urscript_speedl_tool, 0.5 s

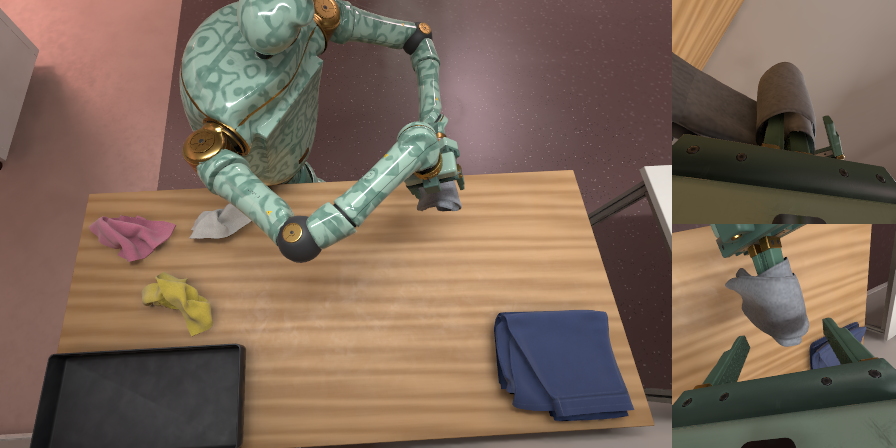R 244 814 407, 43 90 1, 90 -43 2, 92. L 270 868 434, 4 -6 -100, 51 -86 7, 3. Base. Camera 1108, 0 93 36, 100 0 0

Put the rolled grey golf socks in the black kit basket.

speedl(in_tool([0.000, 0.000, 0.000, 0.00, 0.00, 0.00]), a=5) # right
rq_move(41) # right
speedl(in_tool([0.000, 0.000, 0.000, 0.00, 0.00, 0.00]), a=5) # left
rq_move(255) # left
set_base([0.000, 0.000, 0.000])
